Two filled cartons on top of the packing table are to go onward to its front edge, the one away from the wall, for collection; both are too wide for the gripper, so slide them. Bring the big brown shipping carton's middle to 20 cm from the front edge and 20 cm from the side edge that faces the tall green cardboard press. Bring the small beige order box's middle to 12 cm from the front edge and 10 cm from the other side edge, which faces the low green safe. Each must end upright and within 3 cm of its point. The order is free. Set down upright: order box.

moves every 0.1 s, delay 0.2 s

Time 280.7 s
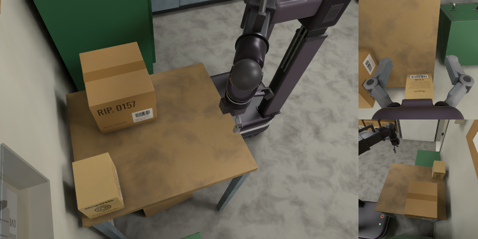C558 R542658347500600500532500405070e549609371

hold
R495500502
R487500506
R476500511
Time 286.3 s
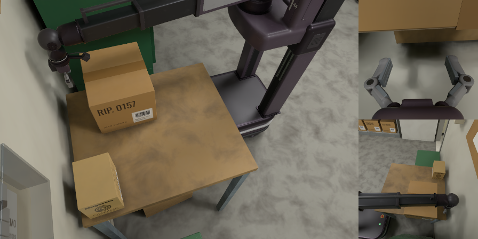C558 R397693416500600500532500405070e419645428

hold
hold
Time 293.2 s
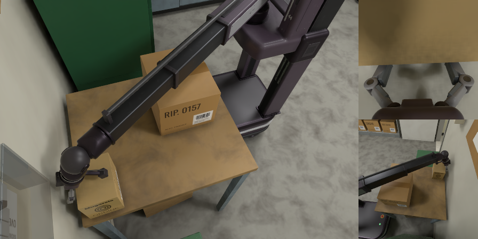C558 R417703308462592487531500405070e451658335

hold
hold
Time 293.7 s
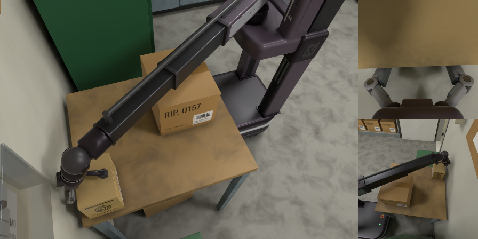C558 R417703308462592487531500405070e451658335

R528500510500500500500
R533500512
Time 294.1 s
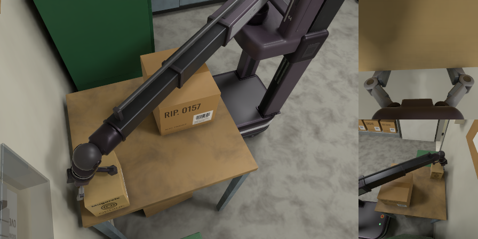C558 R425703311461591487532500405070e459658339

R535500513
R536500513
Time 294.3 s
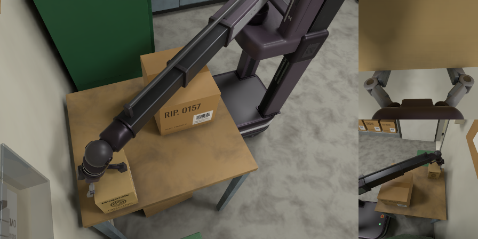C558 R433703314461591487532500405070e466658341

R534500513
R535500513
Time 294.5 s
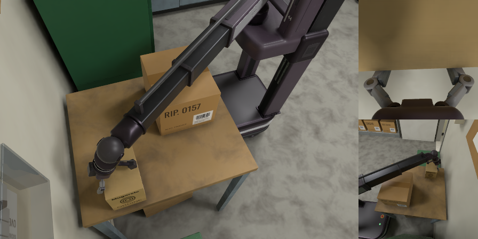C558 R438703316461591487532500405070e473658344

R535500513
R535500513
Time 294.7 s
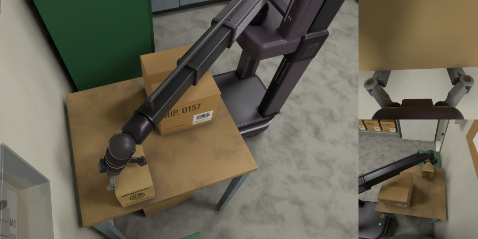C558 R448703319461591487532500405070e480658347

R535500513
R535500512
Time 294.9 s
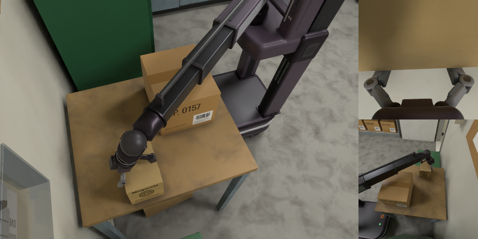C558 R455703322461591487532500405070e488658350

R535500513
R534500513
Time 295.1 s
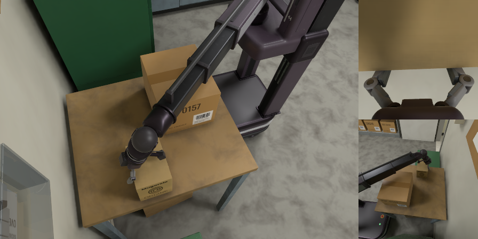C558 R463703325461591487532500405070e495658353

R534500513
R535500513
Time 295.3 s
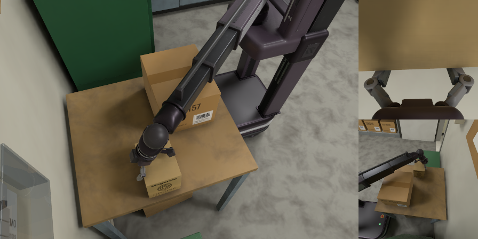C558 R471703327461591487532500405070e502658356

R535500513
R535500513
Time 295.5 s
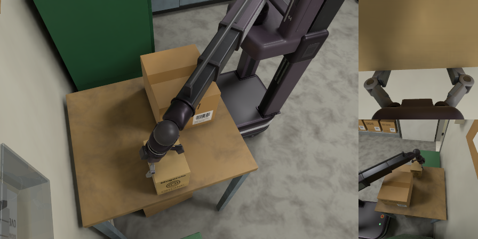C558 R478703330461591487532500405070e509658359

R535500513
R535500513
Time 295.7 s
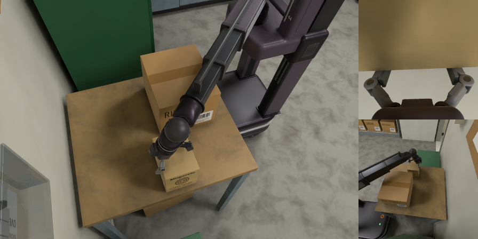C558 R486703333461591487532500405070e516658362

R534500512
R535500513
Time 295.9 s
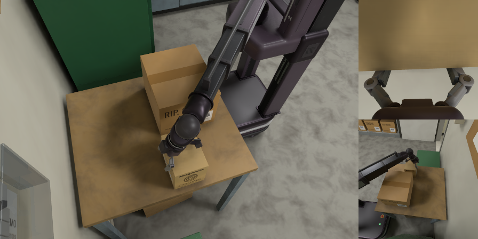C558 R493703336461591487532500405070e523658365

R535500513
R535500513
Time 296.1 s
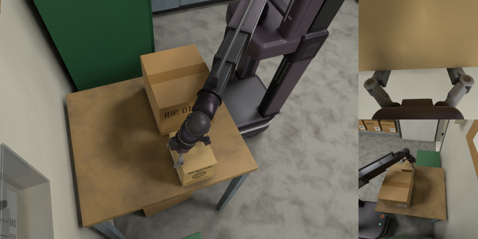C558 R501703338461591487532500405070e530658368

R534500512
R534500513
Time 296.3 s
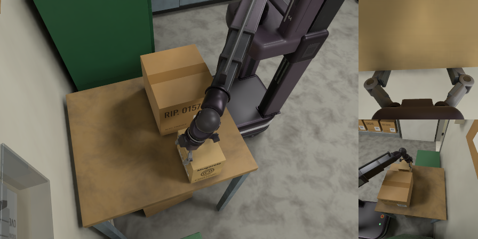C558 R509703341461591487532500405070e536658371

R534500513
R527500510
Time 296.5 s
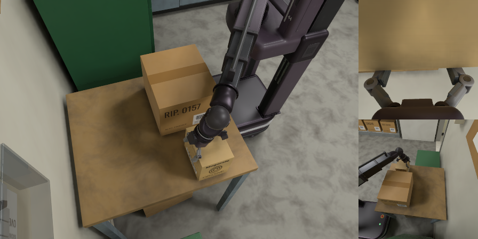C558 R514703343461591487532500405070e543658374

R519500507
R505500502
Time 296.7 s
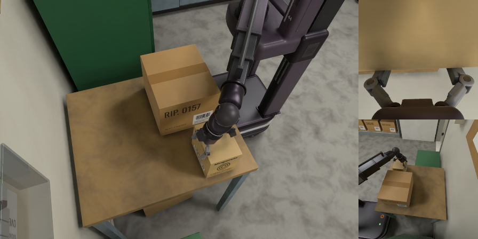C558 R522703346461591487532500405070e550658377

R495500498
R489500496
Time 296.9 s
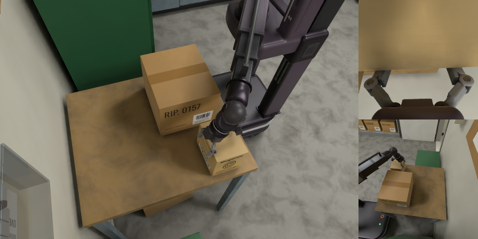C558 R528703348461591487532500405070e553658379

R489500496
R493500498
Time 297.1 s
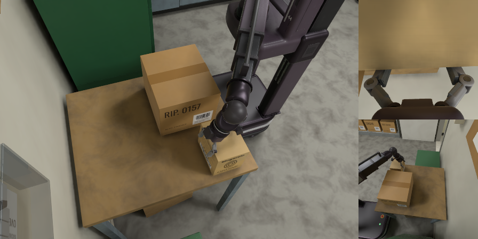C558 R528703348461591487532500405070e553658378

hold
R500500500
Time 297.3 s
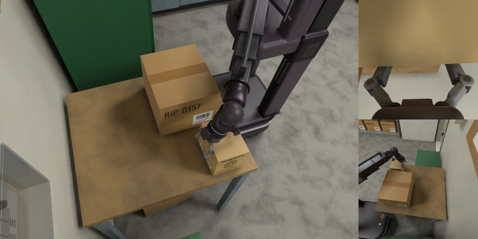C558 R525703347461591487532500405070e551658378

hold
hold
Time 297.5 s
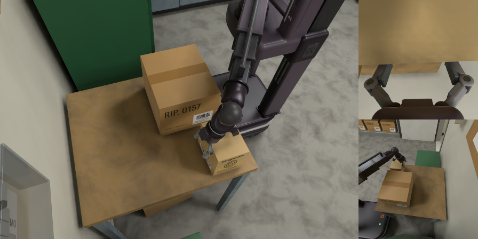C558 R524703347462591487532500405070e550658377

hold
R500498500
R500492500e500493500
R500484500e500485500
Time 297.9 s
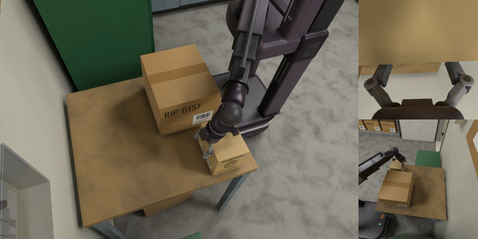C558 R524703346461591487532500405070e550658377

R500477500e501479500
R500472500e502478501
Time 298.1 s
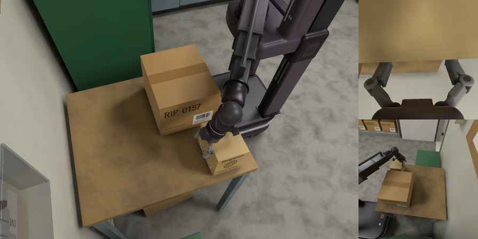C558 R524702346461591487532500405070e550657377

R499471500e502478501
R499471500e501478501
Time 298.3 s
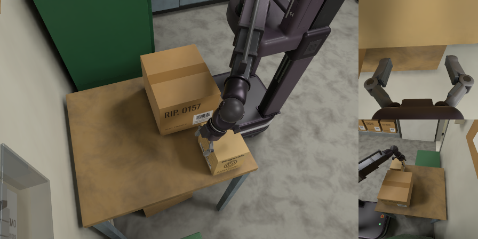C558 R524698346461591487532500405070e550653377

R500473500e501478500
R500473500e501478500
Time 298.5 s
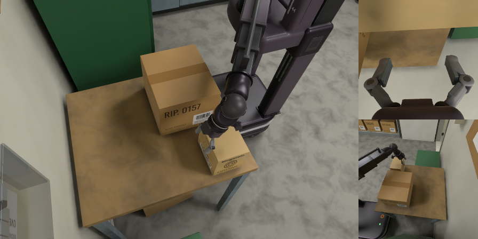C558 R524692346460591486532500405070e551648378

R500474500e500478500
R499478500e498478499
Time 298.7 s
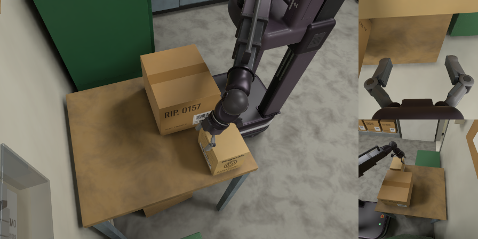C558 R524687346460591486532500405070e551643378

R500485500e498485499
R500495500
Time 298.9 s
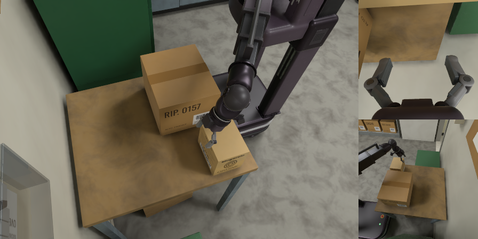C558 R524682346460591486532500405070e551638377

hold
hold
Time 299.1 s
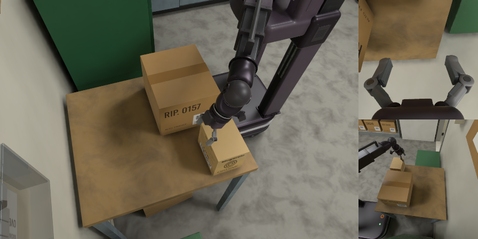C558 R524678346461591487532500405070e550634377

hold
hold
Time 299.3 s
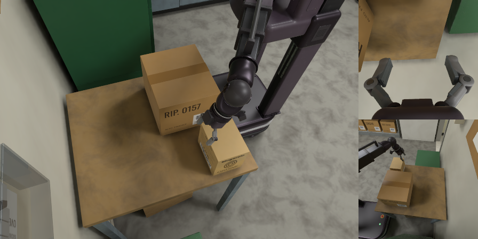C558 R524678346461591487532500405070e550634377

hold
hold
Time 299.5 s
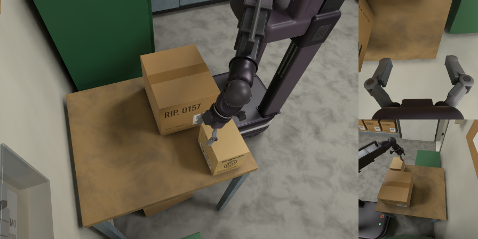C558 R524678346461591487532500405070e550634377

hold
hold
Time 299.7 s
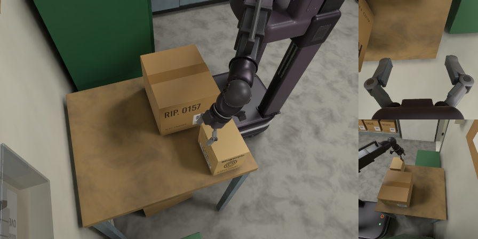C558 R524678346461591487532500405070e550634377

hold
hold
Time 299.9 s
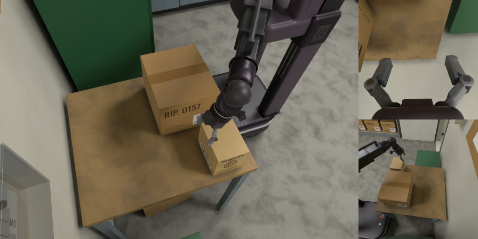C558 R524678346461591487532500405070e550634377

hold
hold
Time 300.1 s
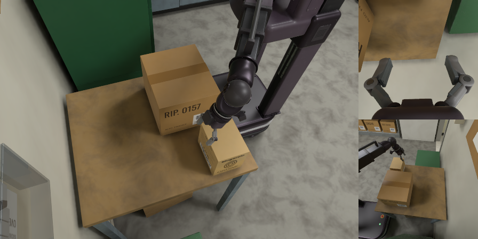C558 R524678346461591487532500405070e550634377

done
